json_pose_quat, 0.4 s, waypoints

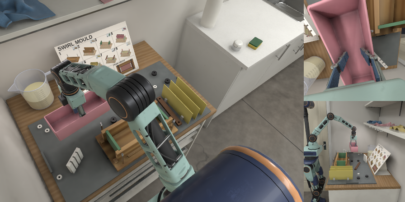R 574 116 182, 1 0 -100, -100 -8 -1, 57. Base. Camera -1 222 1052, 42 -39 -82, -60 -80 8
{"arm": {"position": [0.574, 0.116, 0.182], "rotation": [0.003, -0.735, 0.678, -0.003], "gripper": 0.057}, "base": [0.000, 0.000, 0.000]}

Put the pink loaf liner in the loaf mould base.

{"arm": {"position": [0.533, 0.025, 0.196], "rotation": [0.002, -0.723, 0.691, 0.000], "gripper": 0.064}}
